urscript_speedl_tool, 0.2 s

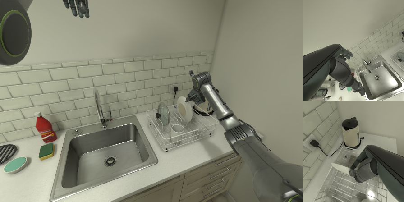R 256 440 793, -47 81 36, 86 33 40, 0, tips 18 47 146, 20 60 148, 8 54 75, -12 51 67, -26 50 60. L -225 -52 521, 0 100 0, 37 0 -93, 114, tips 18 13 147, 25 -124 148, 5 -124 149, -15 -125 145, -33 -123 122. Camera 842, 0 49 87, 100 0 0

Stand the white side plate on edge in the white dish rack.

speedl(in_tool([-0.027, 0.015, 0.036, 0.00, 0.00, 0.00]), a=5) # right
rq_move(254) # right
set_thumb([0.000, 0.000, 0.000]) # right
set_index([0.000, 0.000, 0.000]) # right
set_middle([0.000, 0.000, 0.000]) # right
set_ring([0.000, 0.000, 0.000]) # right
set_little([0.000, 0.000, 0.000]) # right
speedl(in_tool([0.000, 0.000, 0.000, 0.00, 0.00, 0.00]), a=5) # left
rq_move(0) # left
set_thumb([0.000, 0.000, 0.000]) # left
set_index([0.000, 0.000, 0.000]) # left
set_middle([0.000, 0.000, 0.000]) # left
set_ring([0.000, 0.000, 0.000]) # left
set_little([0.000, 0.000, 0.000]) # left
